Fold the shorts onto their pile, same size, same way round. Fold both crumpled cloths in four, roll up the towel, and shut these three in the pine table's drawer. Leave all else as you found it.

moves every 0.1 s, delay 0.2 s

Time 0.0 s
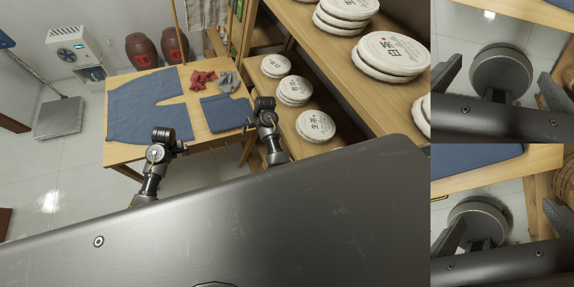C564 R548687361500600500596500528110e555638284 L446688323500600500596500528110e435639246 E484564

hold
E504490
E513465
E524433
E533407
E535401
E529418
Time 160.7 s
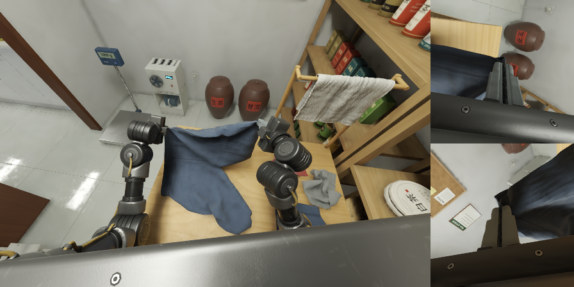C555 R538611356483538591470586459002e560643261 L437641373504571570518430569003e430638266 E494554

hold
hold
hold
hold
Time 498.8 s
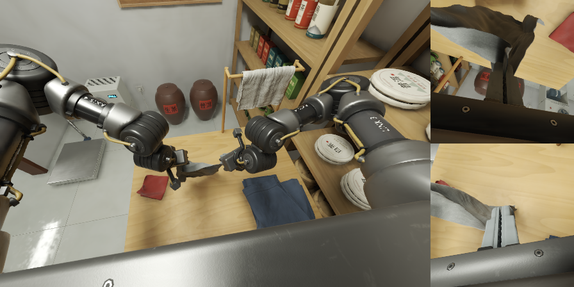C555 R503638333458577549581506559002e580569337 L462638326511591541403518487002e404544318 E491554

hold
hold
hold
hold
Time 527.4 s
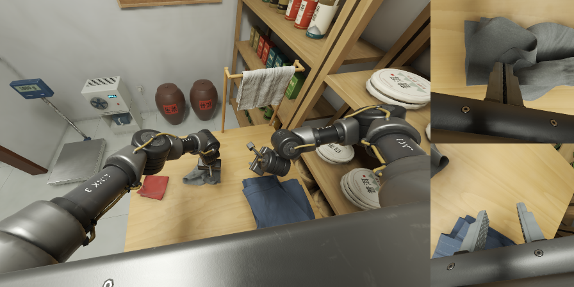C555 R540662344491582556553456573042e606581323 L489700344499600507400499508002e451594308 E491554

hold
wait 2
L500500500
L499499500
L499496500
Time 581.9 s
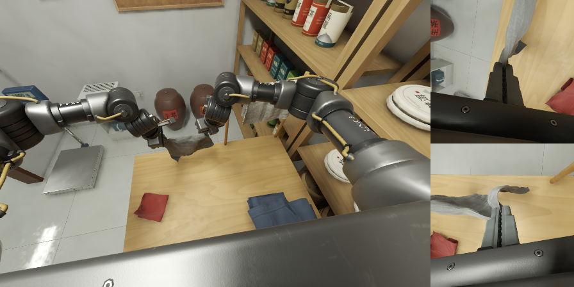C555 R484638366475590536590507543002e561570339 L438645358506593537518535408003e381563307 E491554

R497500512502501500500 L497499512502500500500
R494500522504502500500 L494500522504500501500
R491500529506503500500 L492501529505500501500
R489502537507504499500 L490502537507500501500
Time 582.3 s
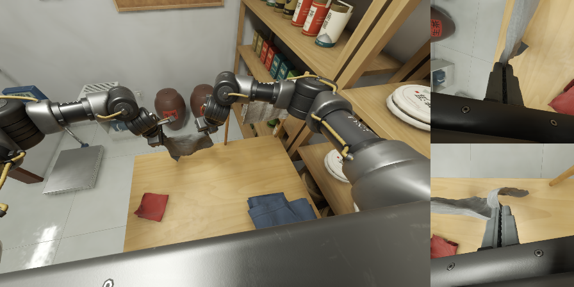C555 R483638369476590537590507543002e560570339 L437645361506592538518537409003e381563307 E491554

R488503541508505499500 L489503541508500501500
R489504542509505499500 L489505542509500502500
R490505539510505499500 L489506539509499502500
R492507535510505499500e480502498 L491507535509499502500e508506503
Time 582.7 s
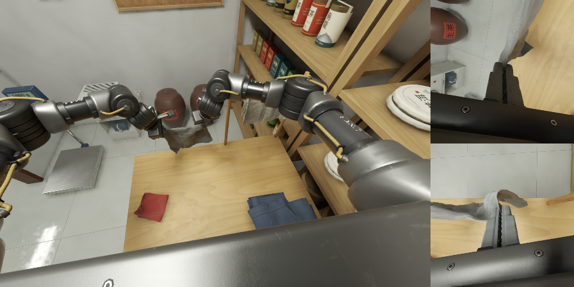C555 R479639383479586546592502538002e554570339 L433646375504589546518545412003e383565307 E491554

R493508530509505499500 L493507530509499502500
R494509525509505499500 L494508525509500502500
R496511520509505499500 L495510519509500501500
R497515514508503500500 L496515514507500501500
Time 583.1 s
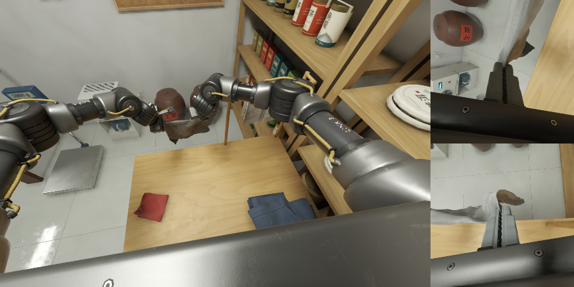C555 R476642397484580558595496531002e545572338 L430649389501582557517556419003e387568309 E491554

R498519510507502501500 L498519511506500500500
R499528508505501501500 L499527509504500500500
R500534508505500501500 L499534507504500500500
R499538506504500501500e488520491 L500539505503500500500
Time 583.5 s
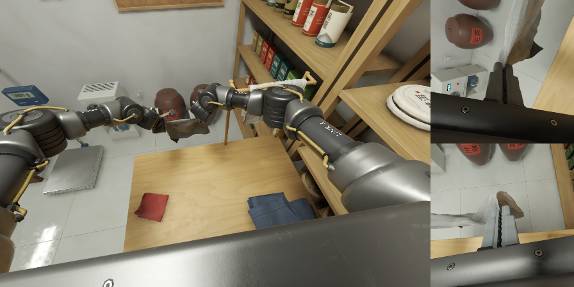C555 R475648401486575565596493528002e543575336 L429655394501578562517561423003e388573308 E491554

R499540504504500501500 L500541504503500500500
R498538502503500502500 L500538503503500500500e518524499
R500537499502500502500 L500536500
R501535493500500503500 L502533495
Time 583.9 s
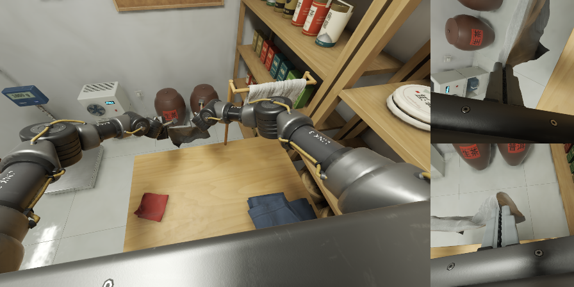C555 R475663404486571569596493527002e538583333 L428669396501576565517564425003e393582307 E491554

R504536487497500504500 L504534488499500500500
R505533481495500505500 L504531483
R506530477495500505500 L506527480498500500500
R507524474495501504500e516511498 L506521477498500500500
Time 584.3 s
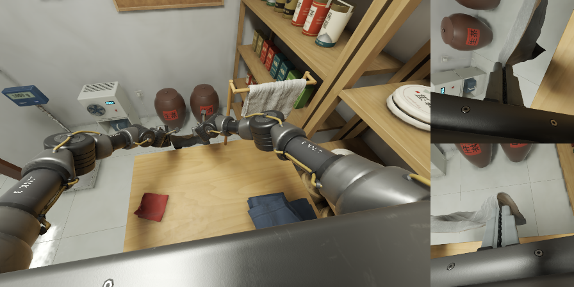C555 R475676401483571568596498527002e536592328 L429683393501576565517564425003e398591306 E491554

R508519473494501504500e518508500 L507514477497500500500
R509514472494501503500e520505501 L507509475497500500500
R510513469494500502500 L509508473497500500500
R511511466494500502500 L510507470496500500500
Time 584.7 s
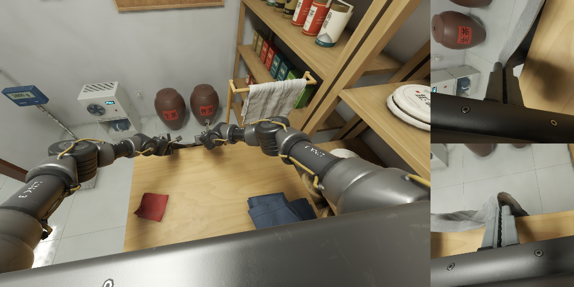C555 R478685392479575563596505526002e542597327 L432690385501578563517562424003e398596303 E491554

R511509465494500502500 L511506469496500500500e492501496
R512508464494501502500 L511504468496500500500e491500496
R512507463494501502500 L511504467497500500500e491501495
R511505462494501501500 L510503466496500500500
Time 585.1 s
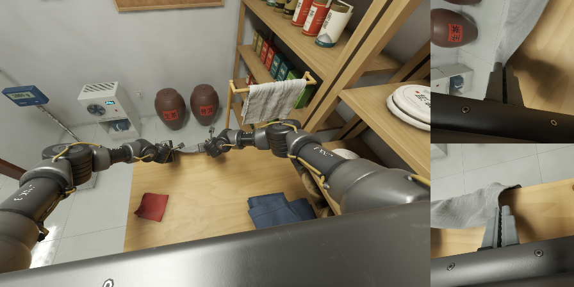C555 R482689379477579557596509526002e551600327 L435693374501580559517558421003e395597301 E491554

R510503463494500501500e520503498 L510501467496500500500
R510503463494500501500e518503498 L509501467496500500500
R511502465495500500500 L510501467496500500500
R510501465495500500500 L510501467496500500500
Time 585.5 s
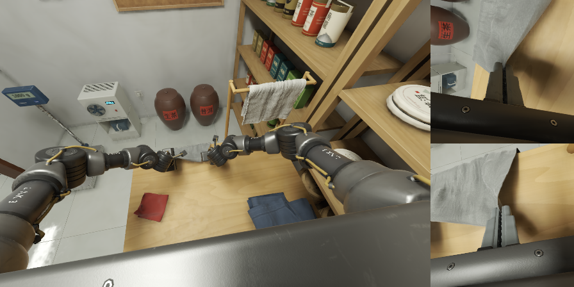C555 R486691365476583551596513524002e560602326 L439694361501583556517555418003e391597299 E491554

R509500466495501500500 L509500468496500500500
R509501465495501500500e512506495 L509500467496500500500
R509501464495500499500e510505495 L509500466496500500500e497504495
R510501465495500499500e510505495 L509500465496500500500e498504495
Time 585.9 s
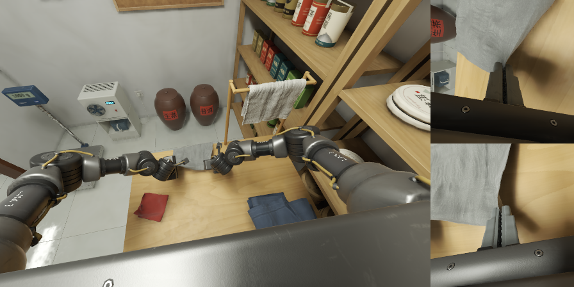C555 R490691352476586546596514523002e566604324 L443694349501586551517550415003e388599296 E491554

R510500465495500499500e511507493 L509500466497500500500e498505495
R509501464495500500500e510509492 L509500466496500500500
R509500464495500500500e509509492 L509500465496500501500
R509500464495501500500e508509491 L509499464496500500500
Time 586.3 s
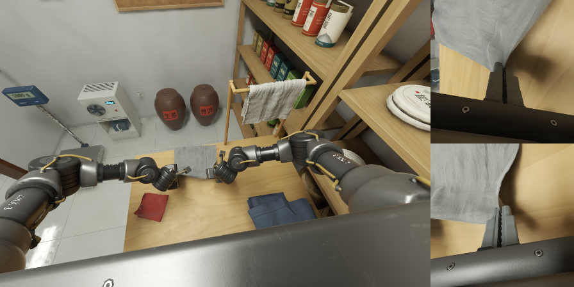C555 R494692338477589540596515522002e571606322 L446694336501588548517547413003e387601294 E491554

R508500465495501500500e506509491 L509499465496500500500
R507500468495500499500 L507498469497500500500
R506500473496500499500 L507499473497500500500
R504500480497500500500 L505499480
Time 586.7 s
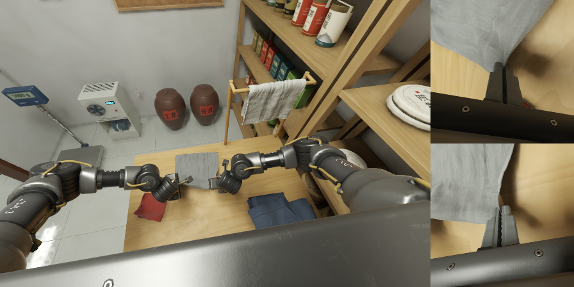C555 R497692325478591535597516520002e574609319 L450693323501590543517542411003e387604291 E491554

R503500486 L504500487498500500500
R502500493499500500500 L502500493
hold
hold
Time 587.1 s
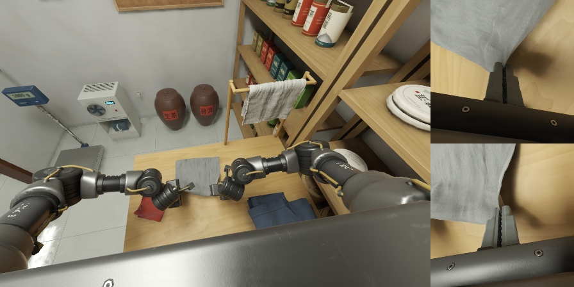C555 R498692317478592532597517520002e575612317 L452693316501591541517540410003e387607289 E491554

hold
hold
R500499501500498499500 L500500501
R500498502500496498500 L500499502499500500500
R500496503501492497500 L499498503
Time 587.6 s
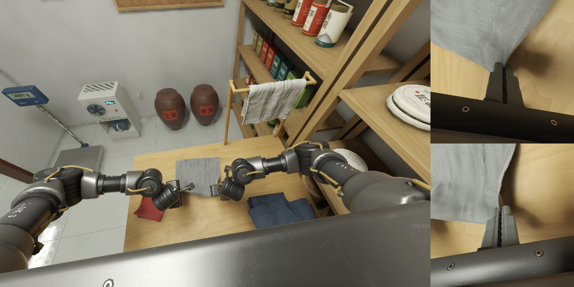C555 R499692317478592531597516520002e575612316 L452693315501591540517540410003e388607289 E491554

R500495505501489496500e495490510 L499497505498500501500
R500493506502485495500e493486513 L499496506498500501500
R500492508502483494500 L500495508497501501500
R500491508502481493500 L499495508497500500500
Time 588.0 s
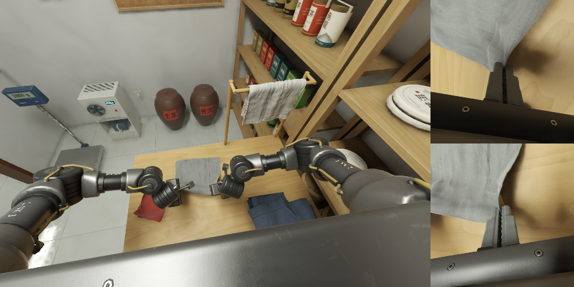C555 R499690319479593530594512531002e574610318 L451692317500592539517538409003e388607290 E491554

R500492509502481492500 L499496508497500500500
R500493509502481493500 L499497507497500500500
R501494509502481493500 L499497508497501501500
R501494510502481493500 L499497509497501501500
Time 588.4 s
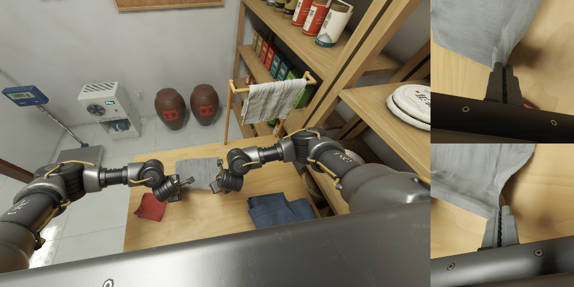C555 R498687322480594528585503553002e571605323 L451690319500594535516535408003e389605291 E491554

R501495510502481493500e491484511 L499497509497501501500
R500495510502481493500 L499497509497500500500
R500496509502481493500 L499498509496500500500
R500496509502481494500 L499499508496500500500
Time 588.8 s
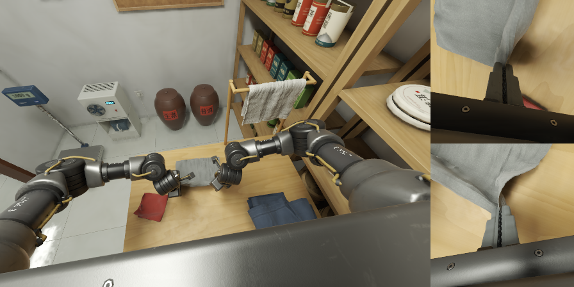C555 R498684326482595525567493574002e568598328 L451689323500595531515531406003e391603294 E491554

R501497510502481494500 L499499508
R501496511502480494500 L499498509497500500500
R500496511502480494500 L500498509497500500500
R499497511502481495500e494486507 L500499509496501500500
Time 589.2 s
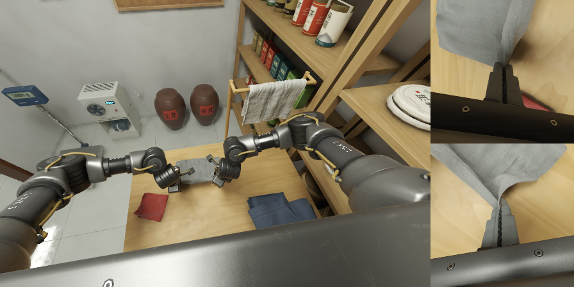C555 R498683330483596523545486588002e566593331 L450689327500596527515527405003e392602296 E491554

R499497511502481495500 L499499508496501501500
R500498511502481494500 L499499509496501501500
R500498511502480494500 L499499509497500501500
R500498511502481494500 L500499509497500500500
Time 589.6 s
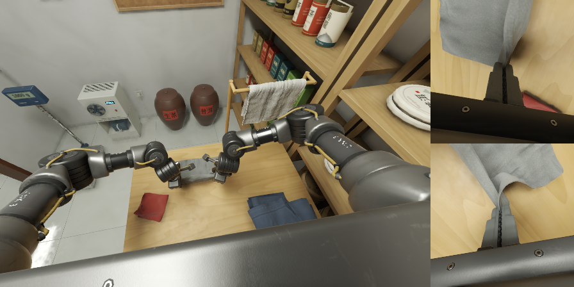C555 R498682333484596522523482596002e565589333 L450688329500597523514523404003e393600298 E491554

R500498512502481495500 L499499509497500500500
R500499512502481495500 L499500509496500500500
R500500512502480495500 L499501508
R500501512502480495500e492487505 L500501509497500500500
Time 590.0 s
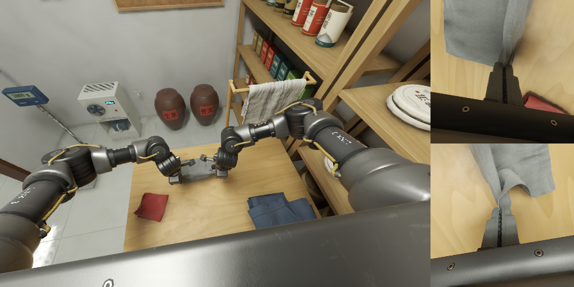C555 R498682338486597520497479598002e562586334 L450688333500598519514519403003e395599300 E491554

R500502513502480495500e492489504 L500501509497501500500
R500503514502480495500e492491503 L499502509
R499505513502480496500e493495502 L499503508498501501500
R500506514502480496500 L499504508498500501500
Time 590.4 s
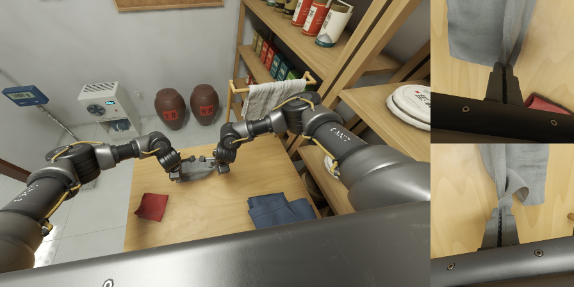C555 R498682343486597519470478593002e560582336 L450689336500599515513515402003e398598302 E491554

R499506514502481496500 L500504509497500500500
R500506514502481496500 L499505508497500500500
R499507513502480496500 L499505508497501500500
R500508513502480495500 L499505508
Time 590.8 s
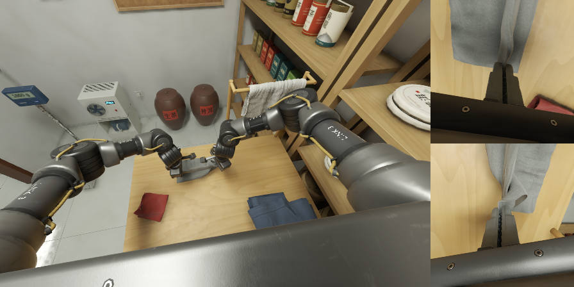C555 R497684348487597518446478581002e557580337 L450690340500599512513512402003e401597303 E491554

R500509513502480495500 L499505508498501500500
R500509512502480496500 L499506508498500500500
R499508512502480496500 L499506507497500500500
R500509511502480496500e493505497 L500506507
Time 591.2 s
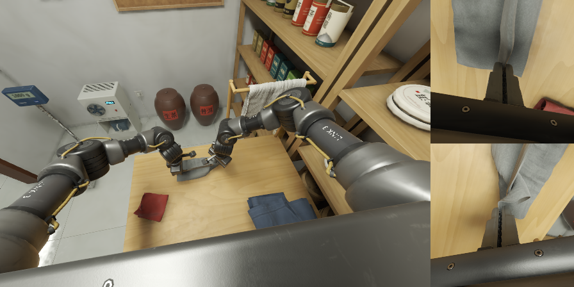C555 R497688353488598517426480564002e553579337 L449692343500600509512509401003e404597305 E491554

R500509511502480496500e493507497 L500506507498501501500
R500511509502480496500e495510496 L499507507498501501500
R500512510502480496500e492510496 L500508507
R500513509501480496500e494513494 L499508507498500500500
